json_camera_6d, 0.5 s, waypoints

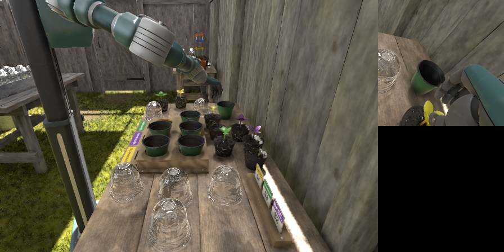R 102 -137 1031, 16 81 57, 68 -50 53, 23, tips 15 28 125, 21 66 126, 4 66 125, -13 66 121, -28 69 109. Base. Camera 470, -1 -90 -43
{"arm": {"position": [0.102, -0.137, 1.031], "rotation": [-0.713, -0.303, 0.632, 0.683, -0.503, 0.529], "gripper": 0.023, "thumb": [0.015, 0.028, 0.125], "index": [0.021, 0.066, 0.126], "middle": [0.004, 0.066, 0.125], "ring": [-0.013, 0.066, 0.121], "little": [-0.028, 0.069, 0.109]}, "base": [0.000, 0.000, 0.000]}

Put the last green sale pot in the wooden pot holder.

{"arm": {"position": [0.161, -0.152, 1.120], "rotation": [-0.708, -0.308, 0.635, 0.687, -0.506, 0.521], "gripper": 0.024, "thumb": [0.015, 0.028, 0.125], "index": [0.021, 0.066, 0.126], "middle": [0.004, 0.066, 0.125], "ring": [-0.013, 0.066, 0.121], "little": [-0.027, 0.069, 0.109]}, "base": [0.000, 0.000, 0.000]}
